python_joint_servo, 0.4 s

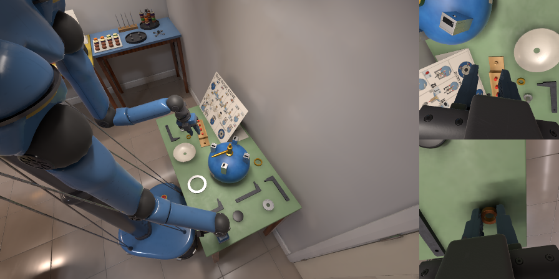R joints 28 -1 63 0 -62 -28, 337 -353 19, 0 1 -100, 0 -100 -1, 23. L joints -17 -11 115 0 -86 -101, 412 112 249, 28 -9 -96, -84 45 -29, 33. Torso joints 845. Base. Camera 257 -518 1046, 21 56 -80, 92 -40 -4
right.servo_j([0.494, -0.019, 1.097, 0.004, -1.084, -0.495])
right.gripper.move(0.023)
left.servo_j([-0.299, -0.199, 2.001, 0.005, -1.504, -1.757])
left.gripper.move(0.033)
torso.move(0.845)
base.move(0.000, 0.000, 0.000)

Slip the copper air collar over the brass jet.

right.servo_j([0.370, -0.089, 1.365, 0.003, -1.281, -0.387])
right.gripper.move(0.017)
left.servo_j([-0.299, -0.198, 2.000, 0.006, -1.504, -1.757])
